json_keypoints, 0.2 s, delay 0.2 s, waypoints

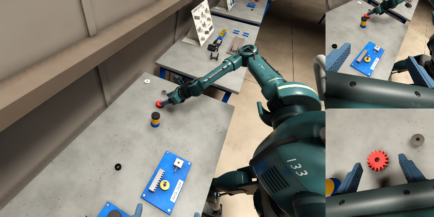R 510 -381 60, 68 -18 -71, -26 -96 -1, 72. L 396 224 326, 3 -90 -44, -99 -8 9, 110. Base. Camera 419 304 736, 10 -67 -74, -97 -23 7
{"right": {"points": [428.0, -359.9, 145.1, 522.0, -336.9, 60.5, 497.8, -425.8, 59.6]}, "left": {"points": [392.1, 331.6, 379.8, 331.4, 218.9, 332.5, 460.4, 229.4, 320.5]}, "base": [0.0, 0.0, 0.000]}

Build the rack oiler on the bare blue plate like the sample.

{"right": {"points": [459.0, -346.3, 104.5, 554.9, -336.9, 19.3, 518.0, -421.4, 18.5]}, "left": {"points": [392.8, 331.9, 379.2, 332.1, 219.1, 332.0, 461.1, 229.7, 319.9]}, "base": [-0.5, 0.0, 0.000]}
